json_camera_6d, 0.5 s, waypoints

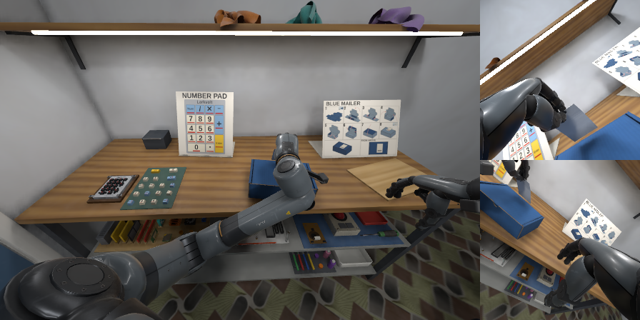R 432 124 414, 1 77 64, 4 -64 76, 75, tips 16 1 124, 28 92 125, 6 92 125, -13 40 66. L 167 -37 585, 9 13 99, -8 99 -12, 0, tips 17 -42 122, 24 -53 124, 6 -54 123, -14 -42 57. Base. Head 24 36. Camera 1359, 0 -81 -58
{"right": {"position": [0.432, 0.124, 0.414], "rotation": [-0.999, -0.023, 0.038, 0.044, -0.643, 0.765], "gripper": 0.075, "thumb": [0.016, 0.001, 0.124], "index": [0.028, 0.092, 0.125], "middle": [0.006, 0.092, 0.125], "ring": [-0.013, 0.040, 0.066]}, "left": {"position": [0.167, -0.037, 0.585], "rotation": [0.993, 0.071, -0.099, -0.082, 0.989, -0.119], "gripper": 0.000, "thumb": [0.017, -0.042, 0.122], "index": [0.024, -0.053, 0.124], "middle": [0.006, -0.054, 0.123], "ring": [-0.014, -0.042, 0.057]}, "base": [0.000, 0.000, 0.000], "head": [0.421, 0.620]}

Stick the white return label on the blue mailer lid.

{"right": {"position": [0.432, 0.124, 0.414], "rotation": [-0.999, -0.023, 0.038, 0.044, -0.643, 0.765], "gripper": 0.075, "thumb": [0.017, 0.002, 0.124], "index": [0.028, 0.092, 0.125], "middle": [0.006, 0.092, 0.125], "ring": [-0.013, 0.041, 0.066]}, "left": {"position": [0.164, 0.003, 0.583], "rotation": [0.993, 0.072, -0.099, -0.096, 0.957, -0.272], "gripper": 0.000, "thumb": [0.020, -0.060, 0.115], "index": [0.023, -0.040, 0.118], "middle": [0.006, -0.044, 0.118], "ring": [-0.013, -0.042, 0.057]}, "base": [0.000, 0.000, 0.000], "head": [0.418, 0.622]}
